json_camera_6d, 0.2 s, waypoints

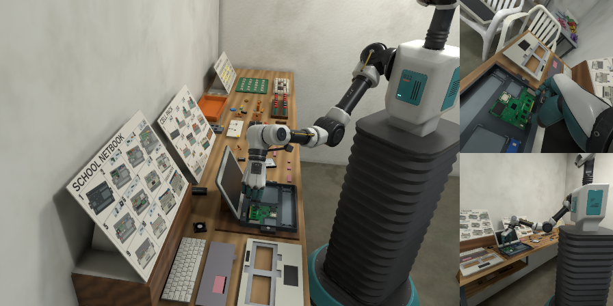R 93 162 1192, -4 86 50, -14 49 -86, 28, tips 15 17 125, 15 77 125, 6 44 74, -10 40 66, -21 39 60. Base. Camera 810, 3 -87 -50
{"arm": {"position": [0.093, 0.162, 1.192], "rotation": [0.990, 0.100, -0.099, -0.136, 0.493, -0.859], "gripper": 0.028, "thumb": [0.015, 0.017, 0.125], "index": [0.015, 0.077, 0.125], "middle": [0.006, 0.044, 0.074], "ring": [-0.010, 0.040, 0.066], "little": [-0.021, 0.039, 0.060]}, "base": [0.000, 0.000, 0.000]}

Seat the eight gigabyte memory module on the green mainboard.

{"arm": {"position": [0.093, 0.173, 1.199], "rotation": [0.990, 0.100, -0.099, -0.136, 0.493, -0.859], "gripper": 0.028, "thumb": [0.015, 0.017, 0.125], "index": [0.015, 0.077, 0.125], "middle": [0.006, 0.044, 0.075], "ring": [-0.010, 0.040, 0.066], "little": [-0.021, 0.039, 0.060]}, "base": [0.000, 0.000, 0.000]}
